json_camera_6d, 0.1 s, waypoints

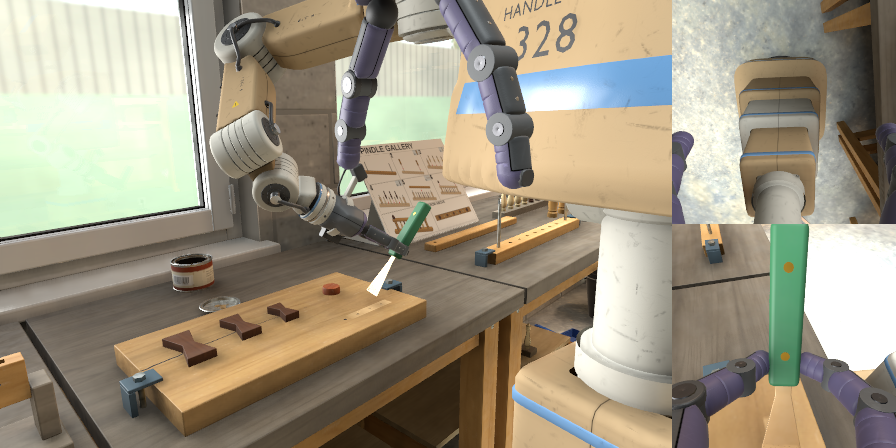R 99 39 775, 79 42 45, 41 18 -89, 15, tips 0 -16 145, 0 16 146. L 49 -44 292, 4 98 22, -53 -16 83, 126, tips 0 75 146, 0 -74 147. Base. Camera 338, -4 -98 -22
{"right": {"position": [0.099, 0.039, 0.775], "rotation": [0.458, -0.888, 0.032, 0.410, 0.179, -0.894], "gripper": 0.015, "thumb": [0.000, -0.016, 0.145], "index": [0.000, 0.016, 0.146]}, "left": {"position": [0.049, -0.044, 0.292], "rotation": [-0.847, 0.150, -0.510, -0.530, -0.161, 0.833], "gripper": 0.126, "thumb": [0.000, 0.075, 0.146], "index": [0.000, -0.074, 0.147]}, "base": [0.000, 0.000, 0.000]}

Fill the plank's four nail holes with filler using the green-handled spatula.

{"right": {"position": [0.098, 0.053, 0.776], "rotation": [0.467, -0.884, 0.023, 0.396, 0.186, -0.899], "gripper": 0.001, "thumb": [0.000, 0.007, 0.134], "index": [0.000, -0.018, 0.126]}, "left": {"position": [0.050, -0.044, 0.292], "rotation": [-0.847, 0.149, -0.510, -0.530, -0.162, 0.832], "gripper": 0.126, "thumb": [0.000, 0.075, 0.146], "index": [0.000, -0.074, 0.147]}, "base": [0.000, 0.000, 0.000]}
